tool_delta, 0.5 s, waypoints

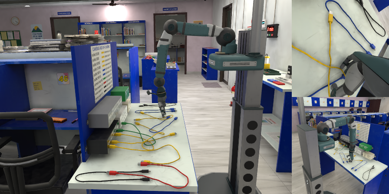R 103 525 1547, 10 78 -62, 14 60 79, 34, tips 15 9 115, 16 74 115, 6 43 74. Base. Camera 546, -1 24 97, 100 3 0

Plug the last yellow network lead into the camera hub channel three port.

R493493469501499500521t499501500i501541497m500500500 B500500500
